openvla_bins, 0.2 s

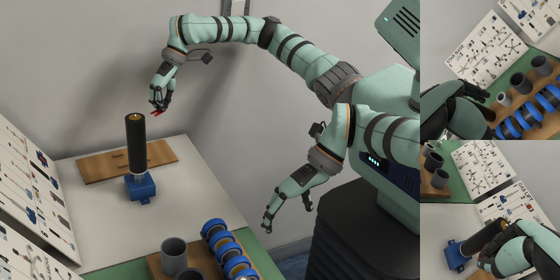R -121 -87 1257, -3 82 57, -65 42 -63, 0, tips 13 33 104, 17 43 105, 3 42 105. L 145 141 900, -2 83 56, 87 -26 42, 81, tips 13 10 103, 18 -89 104, 3 -89 105. Base. Camera 873, 3 -83 -56

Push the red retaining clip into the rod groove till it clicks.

120 123 110 127 158 149 0 128 128 128 128 128 128 128 128 128 128 128 128 128 128 128 255 128 128 128 128 128 128 128 128 128 128 128 128
